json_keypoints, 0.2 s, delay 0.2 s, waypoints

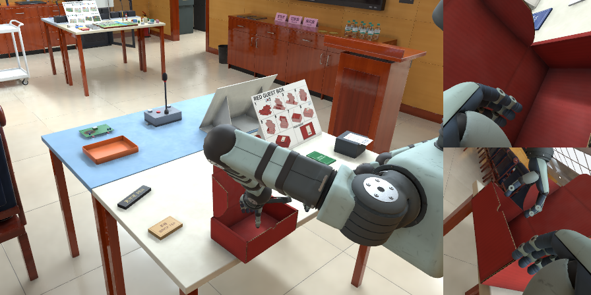R 444 -123 865, 16 32 -93, 44 82 36, 60, tips 13 3 104, 18 76 106, 4 75 106, -11 75 102. L 512 93 887, 1 -12 -99, -94 35 -6, 60, tips 12 -3 105, 17 -75 106, 3 -75 105, -11 -76 102. Base. Camera -232 752 1629, 73 -52 -45, -57 -82 2
{"right": {"points": [424.7, -162.0, 976.8, 426.8, -156.0, 850.6, 462.1, -90.8, 879.3], "thumb": [12.6, 3.2, 104.4], "index": [17.8, 75.5, 105.6], "middle": [3.8, 75.0, 105.7], "ring": [-10.7, 75.4, 102.5]}, "left": {"points": [510.2, 107.9, 1006.4, 474.5, 107.0, 885.1, 549.2, 79.0, 889.6], "thumb": [12.3, -2.8, 104.6], "index": [17.3, -75.2, 105.7], "middle": [3.5, -75.4, 105.1], "ring": [-10.9, -76.1, 102.3]}, "base": [0.0, 0.0, 0.000]}

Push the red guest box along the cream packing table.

{"right": {"points": [415.0, -119.8, 932.7, 418.1, -109.1, 806.7, 444.8, -41.0, 838.4], "thumb": [12.6, 3.0, 104.4], "index": [17.7, 75.2, 105.5], "middle": [3.8, 75.2, 105.7], "ring": [-10.6, 75.6, 102.5]}, "left": {"points": [436.2, 146.2, 1005.0, 420.7, 144.2, 879.4, 484.5, 99.2, 897.9], "thumb": [12.5, -2.5, 104.5], "index": [17.2, -74.6, 105.7], "middle": [3.2, -74.5, 105.6], "ring": [-11.0, -76.3, 102.3]}, "base": [-0.1, 0.1, 0.000]}
